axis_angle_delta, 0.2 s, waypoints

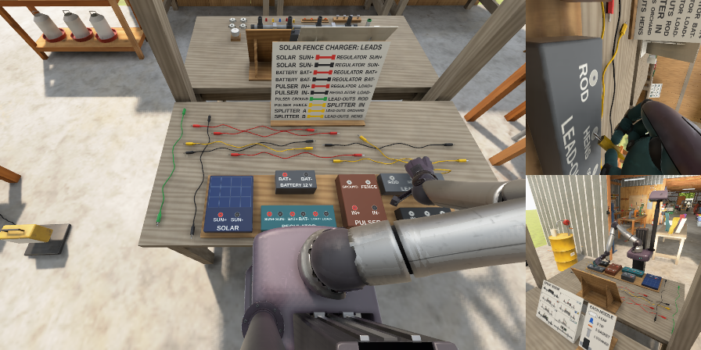R 392 -447 921, 14 -78 -61, 97 24 -8, 1, tips 19 35 107, 18 57 109, 6 45 63, -11 42 56, -22 42 51. Base. Head 0 62. Camera 5 151 1643, 47 0 -88, 0 -100 0

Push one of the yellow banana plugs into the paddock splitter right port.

position: -0.3 0.6 -0.1; gripper: 0.0; thumb: 0.2 2.5 -1.8; index: 0.6 -2.4 -2.0; middle: 0.0 -0.1 0.1; ring: 0.0 0.0 0.0; little: 0.1 -0.1 0.1
base: 0.0 0.0 0.0
